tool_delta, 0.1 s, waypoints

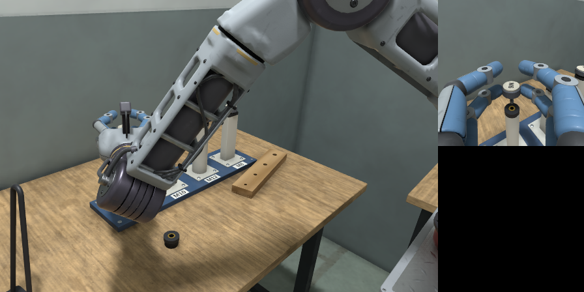R -178 289 676, -28 -1 96, 96 0 28, 20, tips 18 -18 146, 18 18 146, -18 20 147, -18 -19 147. Base. Camera 1261, 2 44 90, 100 -6 0

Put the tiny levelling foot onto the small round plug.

R494499498500500501501t500500500i500500500m500485495r500514495 B500500500
